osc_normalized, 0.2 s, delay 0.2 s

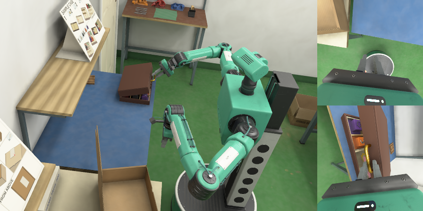R 541 -414 905, 73 16 -66, 67 2 74, 16. L 448 240 928, 11 0 -99, 1 -100 1, 22. Base. Camera 537 1351 2007, -2 -79 -61, -99 -7 13

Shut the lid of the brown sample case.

[-0.028, -0.001, -0.056, 0.003, -0.029, -0.014, 0.72, 0.000, 0.000, 0.000, 0.000, 0.000, 0.000, 0.61, 0.000, 0.000, 0.000]
